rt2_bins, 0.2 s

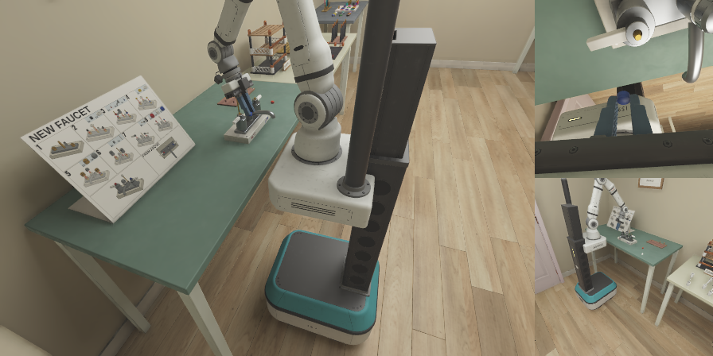R 334 -95 1004, -40 10 -91, -23 -97 0, 16. Base. Camera -87 745 1457, 31 -70 -64, -93 -35 -8

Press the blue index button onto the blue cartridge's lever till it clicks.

0 139 94 136 127 128 140 237 128 128 128
